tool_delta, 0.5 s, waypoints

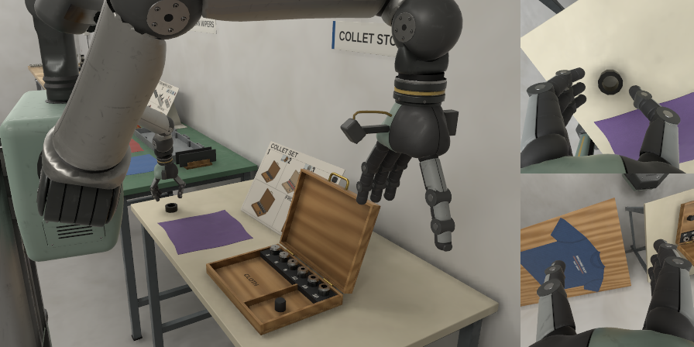R 190 262 573, 0 100 0, -32 0 95, 126, tips 0 -75 145, 23 74 147, 0 74 147, -23 74 147. L -367 721 1757, 0 98 18, 100 1 -1, 67, tips 0 43 145, 23 -41 146, 0 -41 147, -23 -41 147. Base. Camera 788, 0 34 94, 100 1 0

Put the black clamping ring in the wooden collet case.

R500500500500500500500 L490507538500500500490t500493500i500505500m500505500r500505500 B500500500
